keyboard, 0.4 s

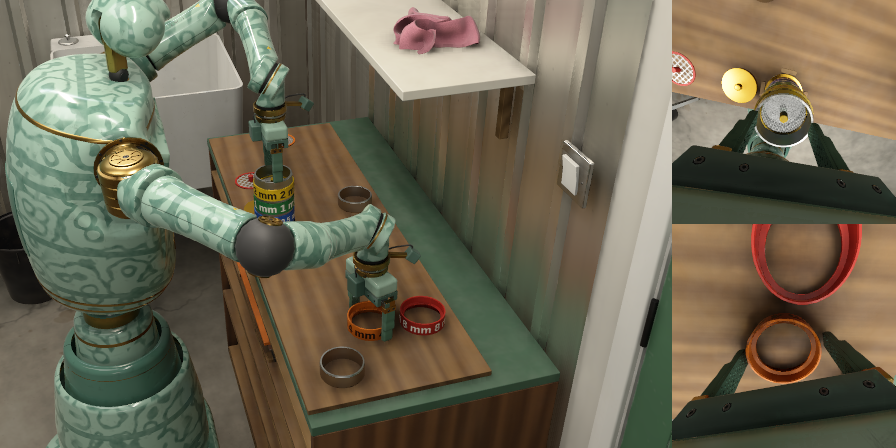R 64 1044 1263, 0 100 -1, 53 -1 -85, 104. L -138 879 1572, 0 100 0, 29 0 -96, 71. Base. Camera 1076, 0 55 84, 100 0 0

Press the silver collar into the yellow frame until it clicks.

R> d1 r1 x26 L> r20 w19 x1
